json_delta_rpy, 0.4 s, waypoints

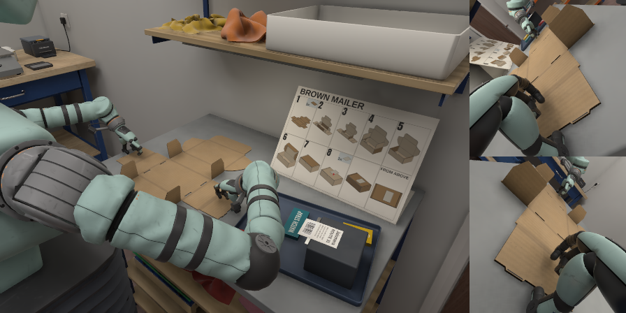R 487 -172 803, 3 17 -98, 17 97 17, 30, tips 13 10 91, 13 68 92, 5 37 62. L 491 282 803, 3 -17 -99, -17 97 -17, 31, tips 12 -10 91, 13 -69 91, 5 -37 63. Base. Camera -60 -647 1415, 66 53 -52, 62 -78 -1

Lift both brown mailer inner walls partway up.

{"right": {"position": {"x": 0.1, "y": 8.6, "z": 2.1}, "grip": 0.36, "thumb": {"thumb_x": -0.1, "thumb_y": 0.1, "thumb_z": -0.3}, "index": {"index_x": 0.0, "index_y": -0.2, "index_z": -0.1}, "middle": {"middle_x": 0.0, "middle_y": 0.0, "middle_z": 0.1}}, "left": {"position": {"x": 0.2, "y": -8.9, "z": 1.3}, "thumb": {"thumb_x": 0.1, "thumb_y": 0.3, "thumb_z": -0.2}, "index": {"index_x": -0.2, "index_y": -0.1, "index_z": 0.0}, "middle": {"middle_x": 0.0, "middle_y": 0.0, "middle_z": -0.7}}, "base": {"forward": 0.0, "left": -0.2, "turn_left": 0.0}}
